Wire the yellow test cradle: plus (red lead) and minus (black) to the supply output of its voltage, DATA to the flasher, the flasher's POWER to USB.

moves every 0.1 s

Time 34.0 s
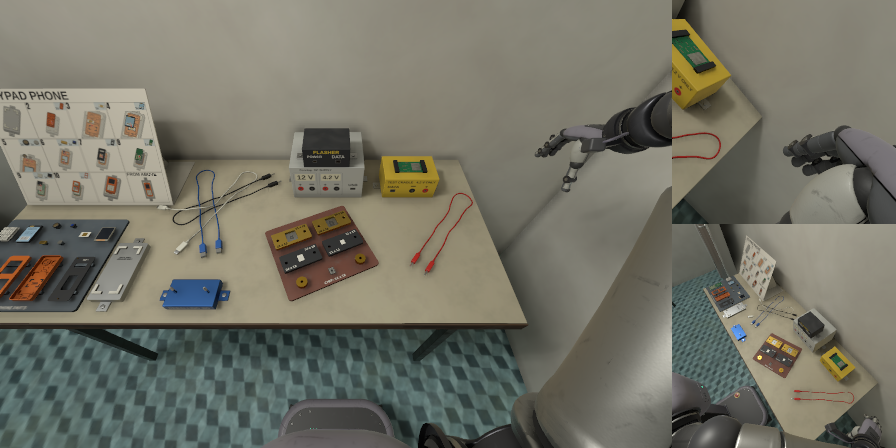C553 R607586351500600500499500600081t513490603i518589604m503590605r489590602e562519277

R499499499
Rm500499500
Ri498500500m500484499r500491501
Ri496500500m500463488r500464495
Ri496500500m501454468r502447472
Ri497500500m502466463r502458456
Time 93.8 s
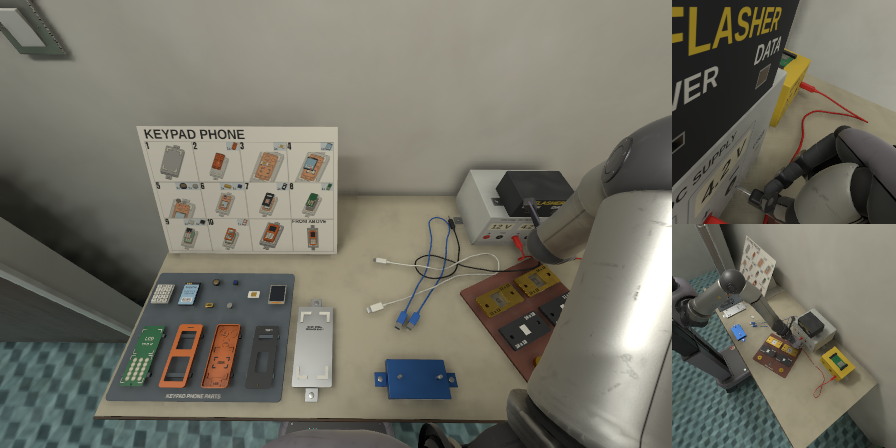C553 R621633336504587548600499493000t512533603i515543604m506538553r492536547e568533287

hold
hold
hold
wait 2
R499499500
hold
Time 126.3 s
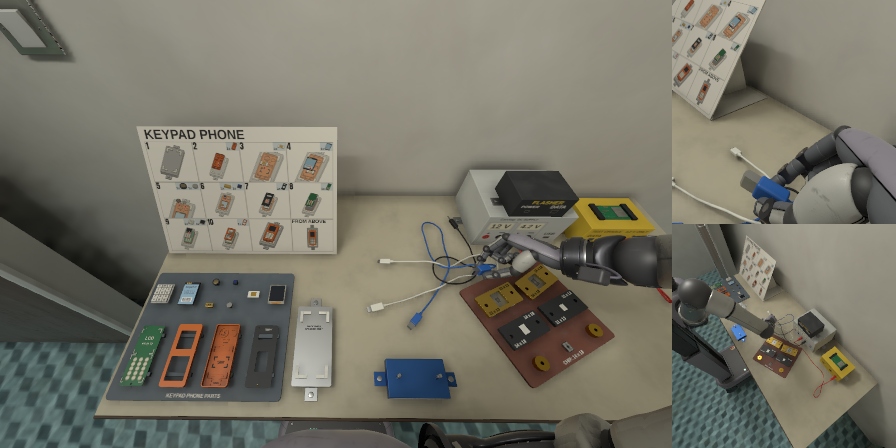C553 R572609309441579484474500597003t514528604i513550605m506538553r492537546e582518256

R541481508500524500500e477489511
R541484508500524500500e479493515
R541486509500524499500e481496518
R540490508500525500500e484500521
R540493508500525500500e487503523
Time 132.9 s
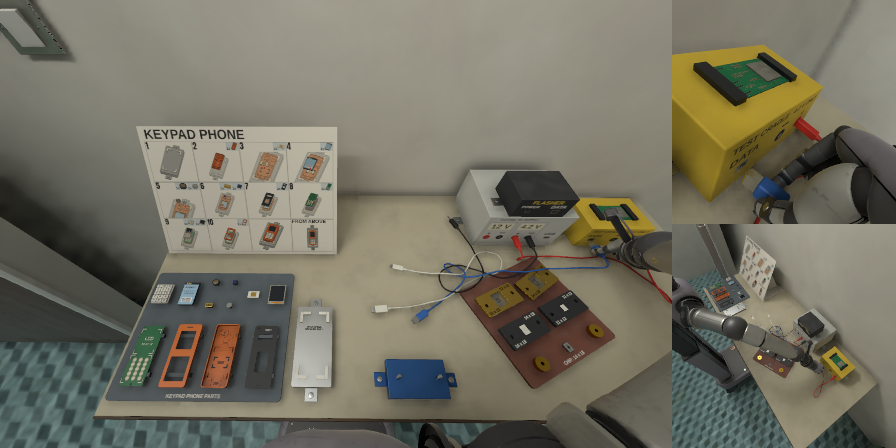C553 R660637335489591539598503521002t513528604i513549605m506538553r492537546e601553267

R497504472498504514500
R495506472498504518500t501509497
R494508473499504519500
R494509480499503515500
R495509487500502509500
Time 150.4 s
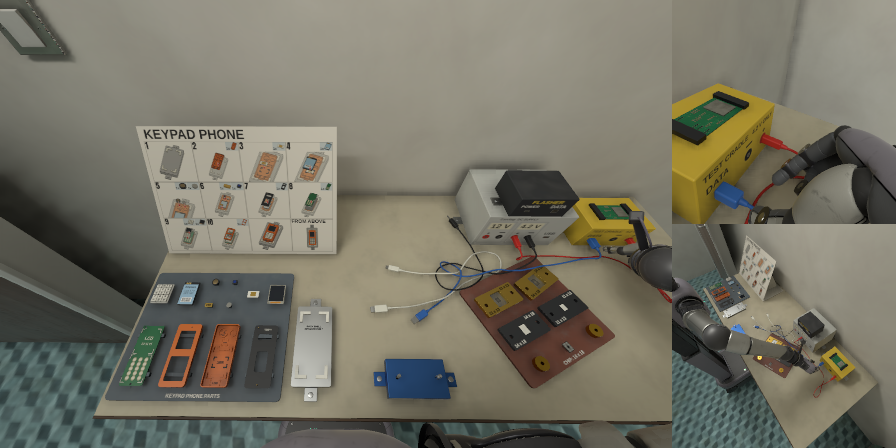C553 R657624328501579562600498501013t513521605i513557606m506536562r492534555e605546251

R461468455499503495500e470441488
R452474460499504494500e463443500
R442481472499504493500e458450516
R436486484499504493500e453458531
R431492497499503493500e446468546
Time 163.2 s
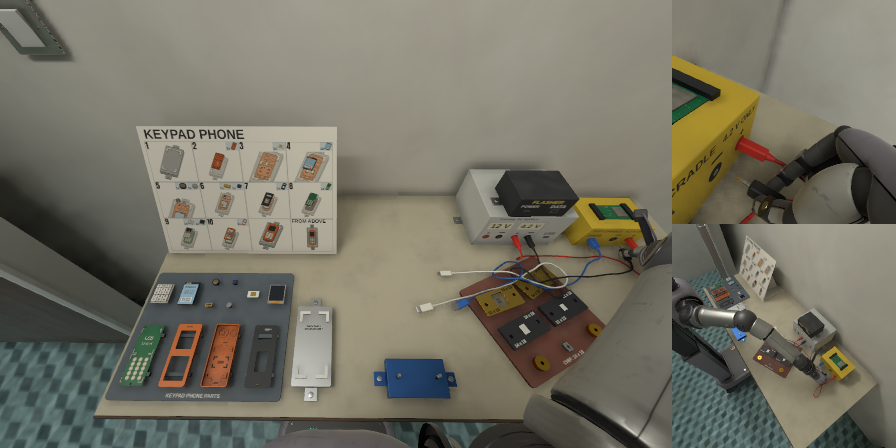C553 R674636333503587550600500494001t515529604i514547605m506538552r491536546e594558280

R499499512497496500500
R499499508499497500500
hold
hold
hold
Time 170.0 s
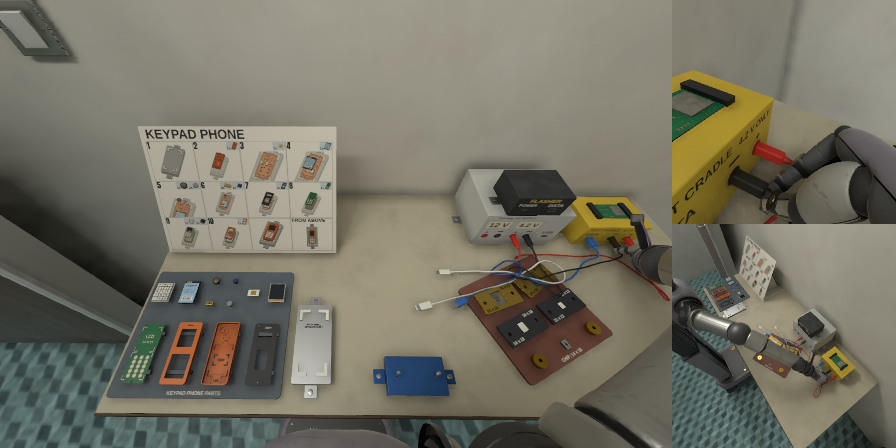C552 R673637338501579561600499500000t510534605i514544606m506537554r491535549e602562272

R496498508t503504498i501497498m500500503r500499502
R497499505t502490500i499510500m500501506r500499505
R498499502t502486500i499515500m499501506r500499506
R498498501t502484500i499517500m499500505
R500498500t501491500i499516500m500499503
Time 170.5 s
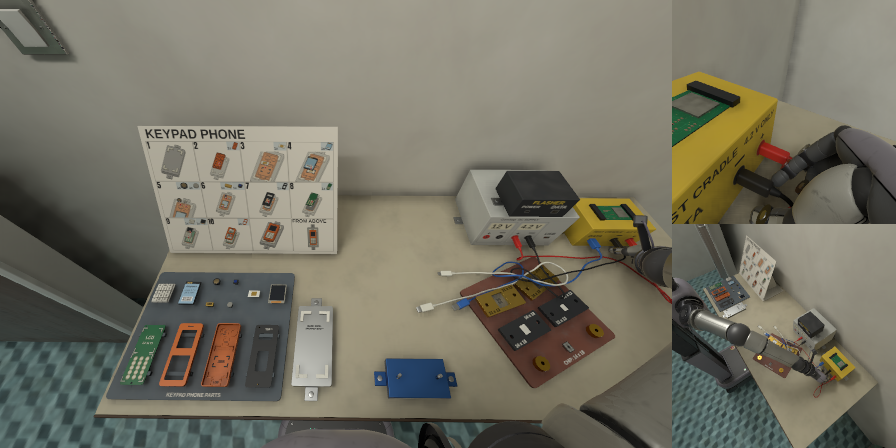C553 R673637337500579562600500501015t513520605i513558605m505537561r491533555e603561268

R500497497t500497500m500500501
R500492495i499500500m500500501
R499483491i500497501
R498473485i500496501
R498468481
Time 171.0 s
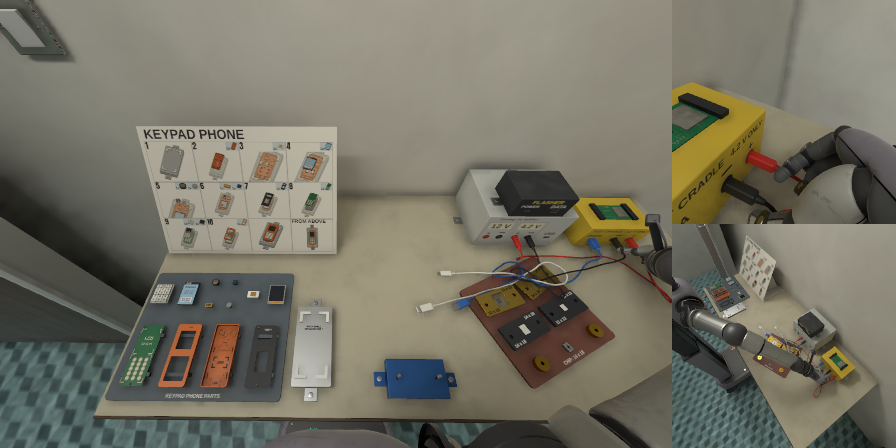C553 R673631333500579562600500501017t512519605i513560606m505537562r491533555e604557264

R499469480
R499478484
R499487491
R499495496
hold
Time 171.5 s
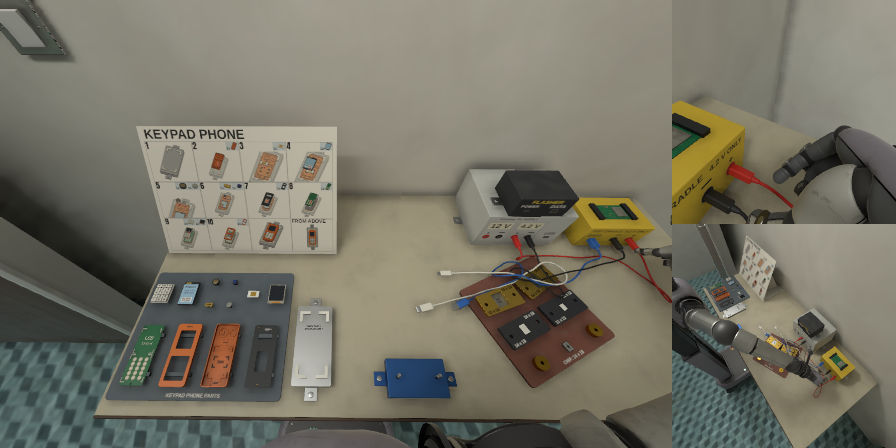C553 R673624328500579562600500501016t512519605i513559606m505537562r491533555e603549259

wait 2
Rt500499500i500501500
Rt500493501i500509501
Rt500483501i500519501
Rt500475499i500525498
Rt500478498i500520497
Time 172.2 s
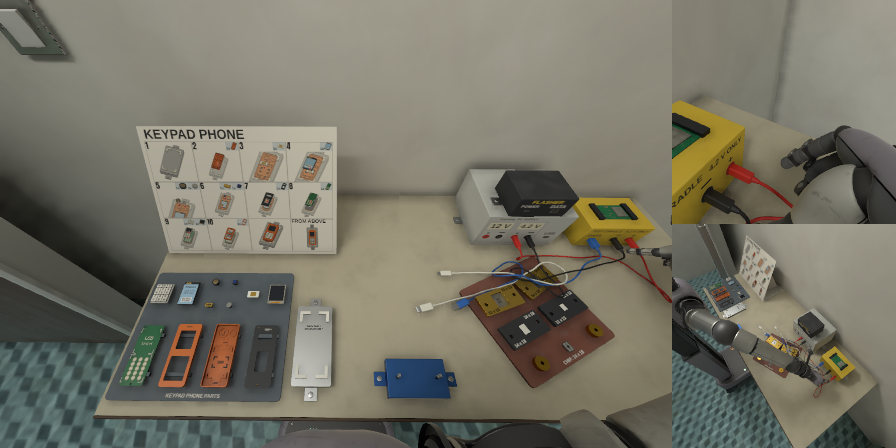C553 R673624328500579561600500501048t512499605i512582606m505537563r491533555e603549259

hold
hold
hold
hold
B498498500
B492491500
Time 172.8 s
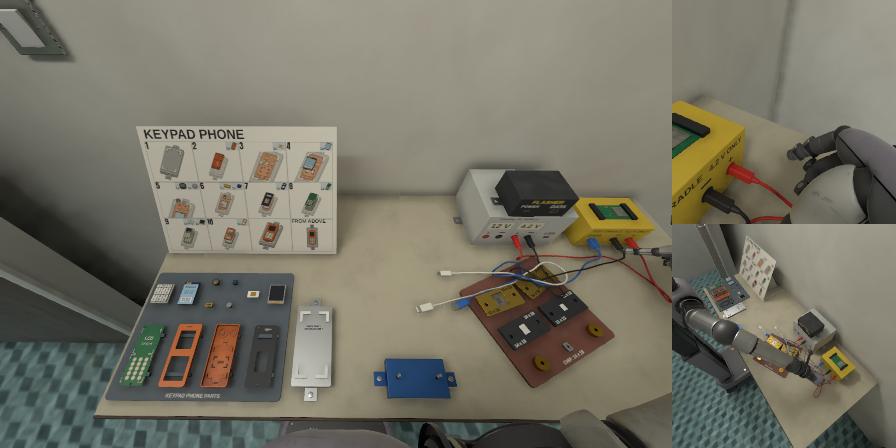C553 R673624328500579561600499501060t512490603i512589604m505537563r491533555e604549259

B482480501
B472468501
Rt500499500 B465460501
B460455501
B459454501
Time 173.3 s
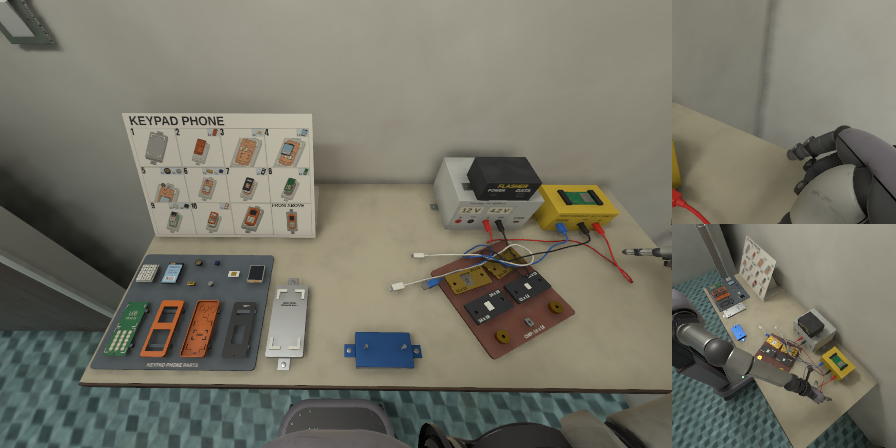C553 R673624328500579561600500501061t512489603i512589604m505537563r491533555e603549259

R498498501500500500500 B460455501
R498498500 B465460501
B472468501
B481479500
B491490500
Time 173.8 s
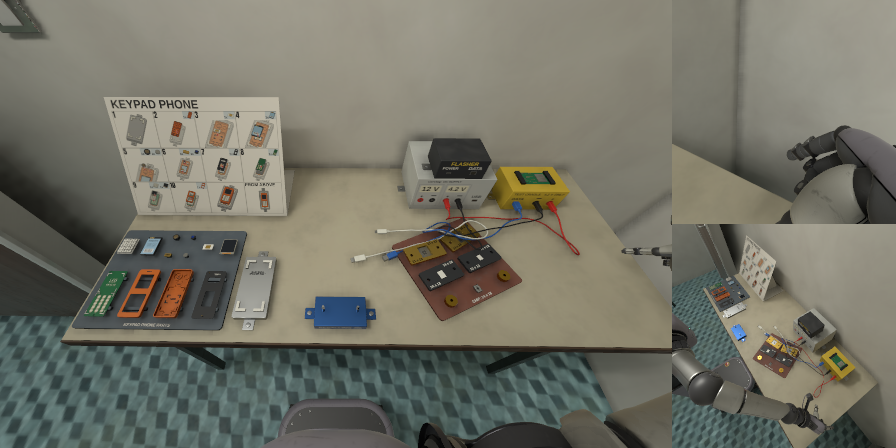C553 R673624329499579562600500501061t512489603i512589604m505537563r491533555e602548260

hold
hold
hold
hold
hold
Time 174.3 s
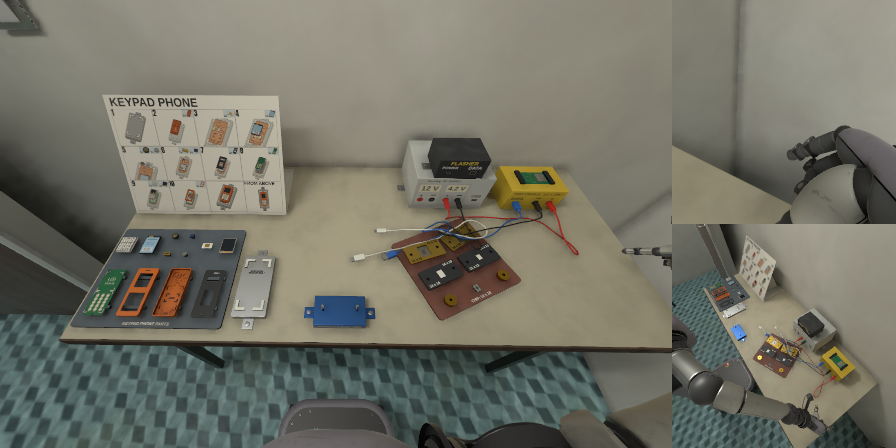C553 R673624328500579561600500501061t512489603i512589604m505537563r491533555e603548259

hold
hold
R488499500500496500500t500504501i500498501
R475498501499492500500t500509500i500491500
R457498502499485500500t500512496i500489497
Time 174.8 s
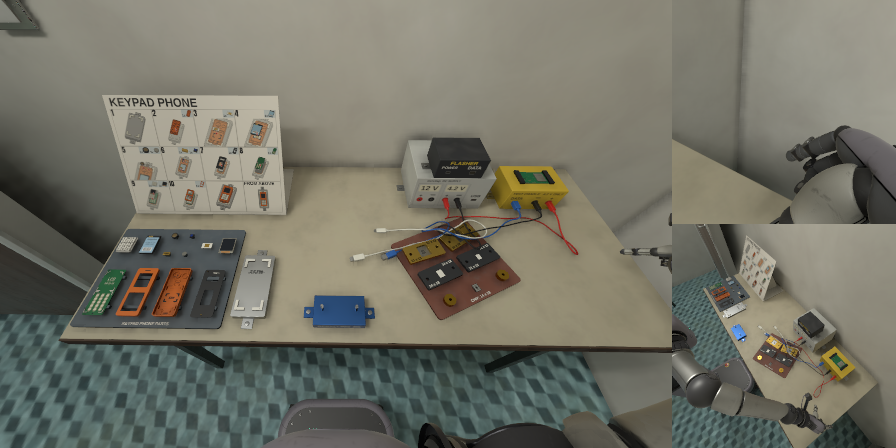C553 R670624328497579561600500504056t512492604i512585605m505537563r491533555e604548257

R444497504499481500500t500511494i500487490
R441497504499480500500t501507495i500489488
R445497505499481500500i501490491
R449498504499482500500i501490496
R449498504499482500500t499496489i501491499
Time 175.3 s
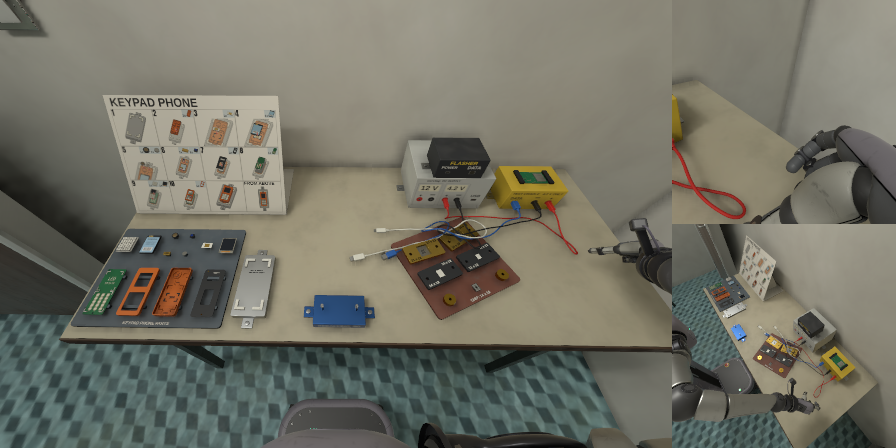C553 R648623330482580557595500530030t514508604i513565592m505537563r491533555e605543246

R446498504499481500500t499501488i501495500
R441498504499479500500t500509491i500497499e488480506
R436498505499478500500t501510495i500499500e489482506
R432499505499477500500t501509498e491486504
R430500506499476500500t499499499i500498499m500500499e493490502
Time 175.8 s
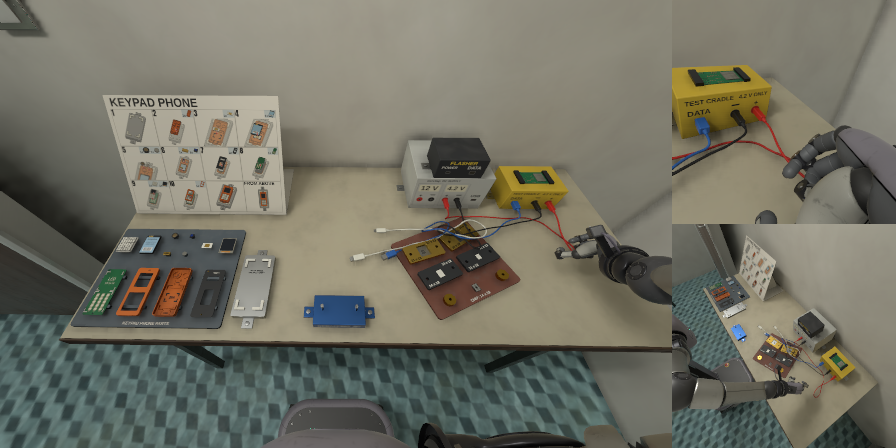C553 R623623331467581548582500557019t514516591i514559592m505537563r491533555e600535248

R430501505499476499500t500500499i501495498m500500498r500501498e493491506
R431501506499475499500t500501500i500501500m501500500r500500501e490490513
R430502506499476499500i500502501m500500501e485488522
R430503506499476500500r500500501e479487530
R429505506499476500500t500502499i500497499m500500499r500500499e475488535
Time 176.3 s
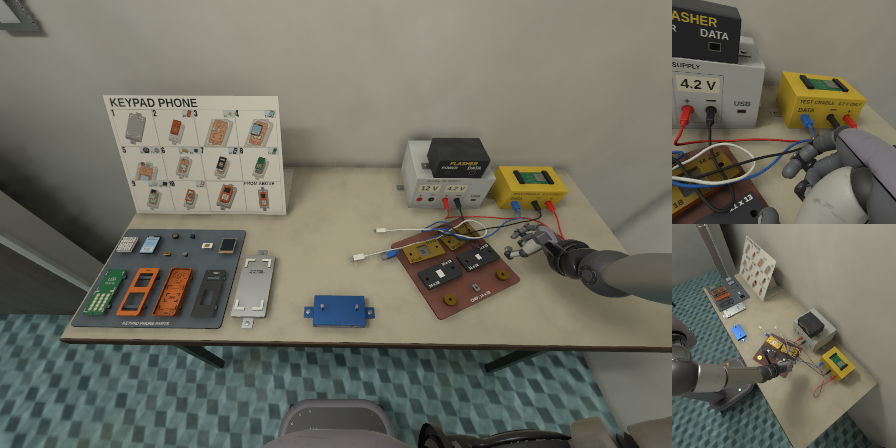C553 R594624333454582533558500581018t514517591i514559591m505537562r491534556e594529256

R429506506499475500500t501502500i499500500m500500501r501500500e478493532
R429508505499475499500i500501500m500500501e483499528
R430508505500476499500t500501500r500500501e488503525
R430509505500476499500
R430509506500477499500m500500499
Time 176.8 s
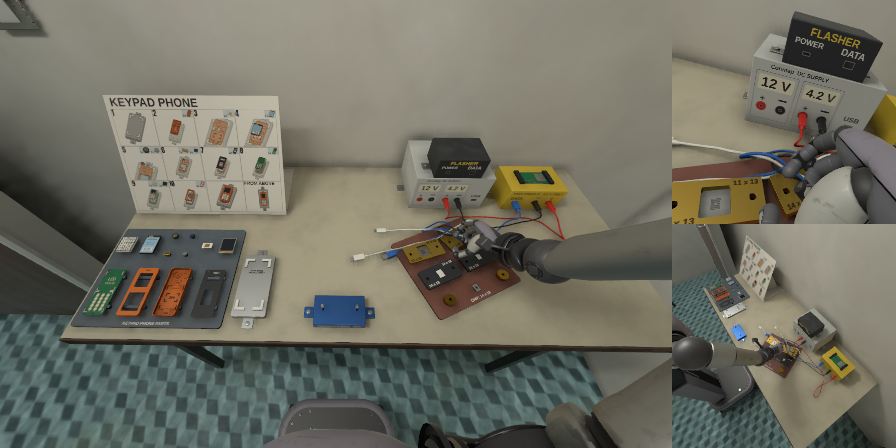C553 R565627334447583515527500596016t514520590i514559591m505537563r492534556e586528268

R429510506500476499500
R429510506500476499500
R429510505500476499500
R430510505500477499500
R437509505500479499500
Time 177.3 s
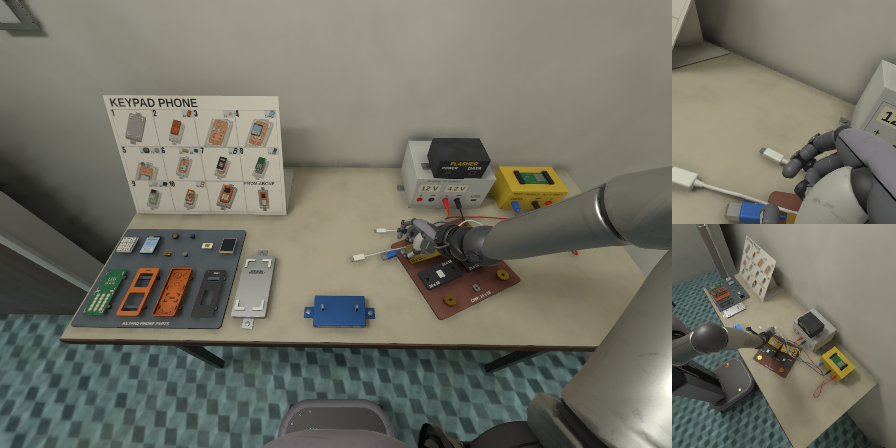C553 R535632336446584496492500600016t514520590i514559591m505537562r492534556e578532281

R448507504500483499500
R465504503500488499500
R481502501
hold
hold
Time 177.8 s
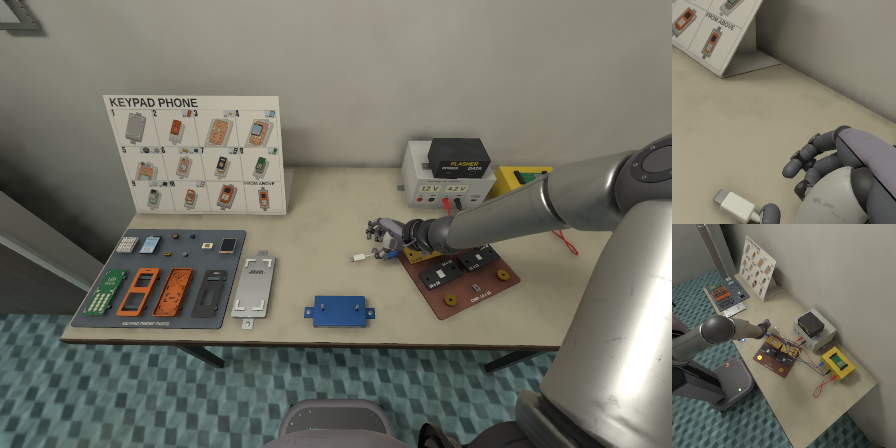C553 R521634336449585487476501597016t514520590i514559591m505537562r492534556e572535287

R499499499
hold
R498500499
R495505498
R491512497
R487521495501499500500
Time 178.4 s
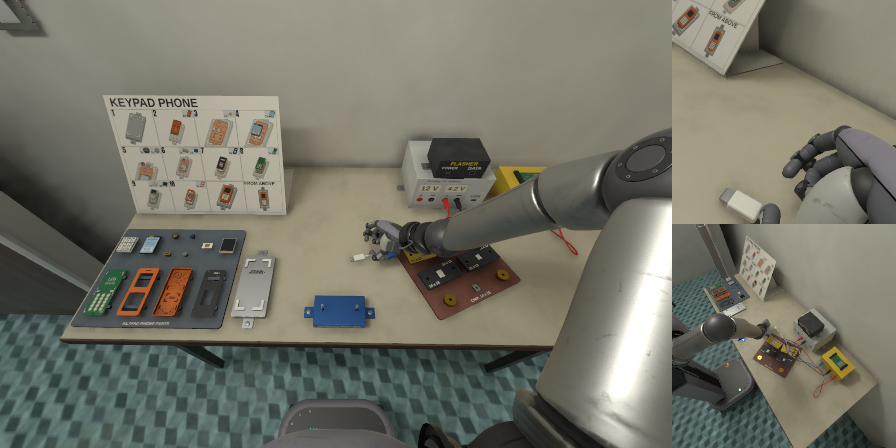C553 R520636336449585487476501597016t514520590i514559591m505537562r492534556e571536288

R484525494
R486524495
R490518497
R495512498
R497508498
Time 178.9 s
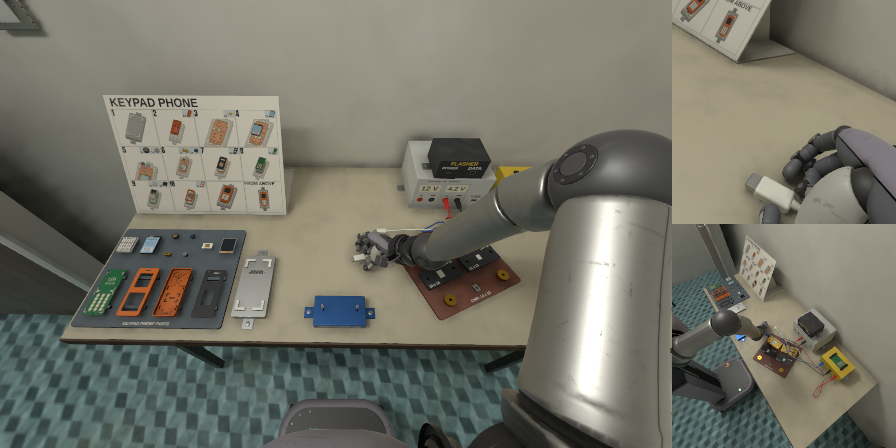C553 R516645334449585487475500597016t514520590i514559591m505537562r492534556e565541294

hold
R499502499
hold
hold
Rt500503500i500497500
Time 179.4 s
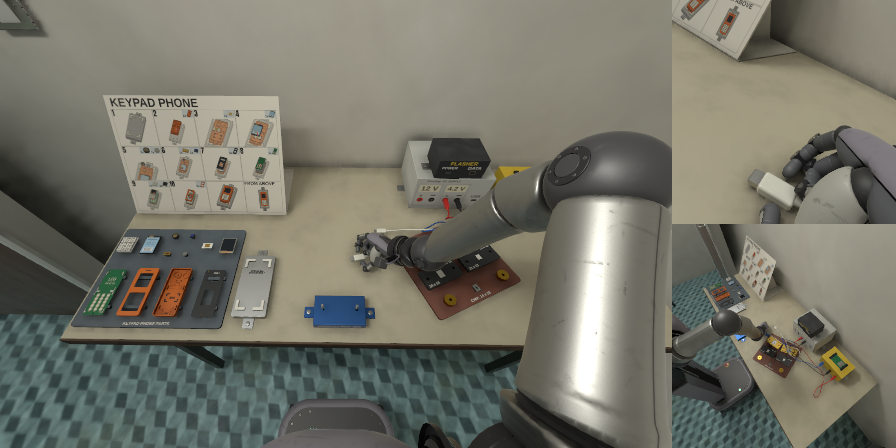C553 R515646334449585487475500597015t514520590i514559591m505537562r492534556e564542295

Rt500505500i500495500
hold
R499500500i500495500
Ri501495500
Rt500502500
